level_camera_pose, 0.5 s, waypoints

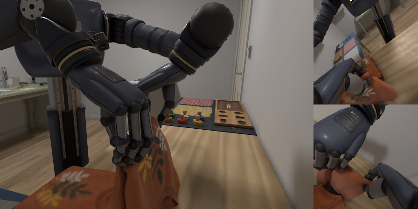R -46 143 280, 0 100 0, 96 0 -29, 2, tips 12 43 122, 19 60 126, 3 61 126, -13 53 122, -27 54 110. L 0 142 409, 0 100 -1, 96 -1 -29, 1, tips 19 -43 122, 19 -59 126, 4 -58 125, -12 -53 122, -28 -54 109. Base. Camera 355, 0 24 97, 100 -1 0
R488536320500600500596500471002t500500500i500500500m500500500r500500500l500500500 L500536352500600499596499471001t500500500i500500500m500500500r500500500l500500500 B500500500

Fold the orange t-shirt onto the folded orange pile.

R481537322500600500596500471000t507527486i500479491m501488495 L492537354505600498595495471000t501473485i500520491m501509496r500501500 B500500499
